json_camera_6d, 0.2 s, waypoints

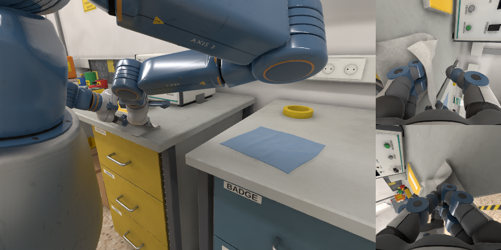R -150 -30 650, -10 31 94, -1 95 -31, 0, tips 0 -6 116, 16 9 120, -16 9 120. L -211 -51 716, 60 15 79, 25 -97 0, 24, tips 0 24 116, 15 -23 118, -15 -23 117. Camera 1135, -4 -94 -35
{"right": {"position": [-0.150, -0.030, 0.650], "rotation": [0.995, 0.040, 0.097, -0.007, 0.949, -0.314], "gripper": 0.000, "thumb": [0.000, -0.006, 0.116], "index": [0.016, 0.009, 0.120], "middle": [-0.016, 0.009, 0.120]}, "left": {"position": [-0.211, -0.051, 0.716], "rotation": [-0.762, -0.199, 0.616, 0.251, -0.968, -0.003], "gripper": 0.024, "thumb": [0.000, 0.024, 0.116], "index": [0.015, -0.023, 0.118], "middle": [-0.015, -0.023, 0.117]}}

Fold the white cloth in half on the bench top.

{"right": {"position": [-0.151, -0.029, 0.649], "rotation": [0.994, 0.041, 0.097, -0.008, 0.949, -0.315], "gripper": 0.000, "thumb": [0.000, 0.000, 0.113], "index": [0.015, 0.004, 0.118], "middle": [-0.015, 0.004, 0.118]}, "left": {"position": [-0.218, -0.055, 0.722], "rotation": [-0.763, -0.199, 0.615, 0.251, -0.968, -0.003], "gripper": 0.024, "thumb": [0.000, 0.024, 0.116], "index": [0.015, -0.023, 0.117], "middle": [-0.015, -0.023, 0.117]}}
